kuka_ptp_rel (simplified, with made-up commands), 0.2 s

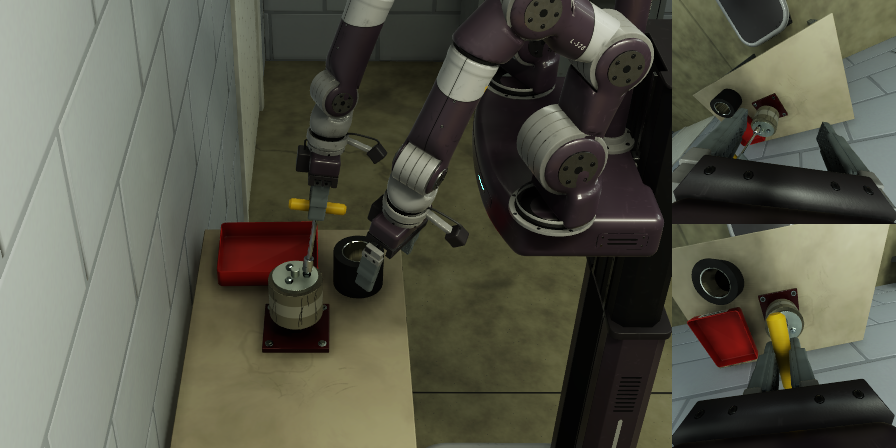R joints -27 34 18 106 3 14 23, 421 -1 278, 13 8 -99, -2 100 8, 19. L joints 16 -18 59 116 45 21 -95, 310 201 327, 18 -21 -96, 61 79 -6, 94. Torso joints 909. Base. Camera 385 1450 1367, 0 -79 -61, -100 0 0

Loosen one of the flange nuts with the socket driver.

R: PTP_REL {A1 -0.08, A2 0.10, A3 0.33, A4 0.22, A5 0.12, A6 -0.65, A7 -0.05}
R: GRIP(0.3)
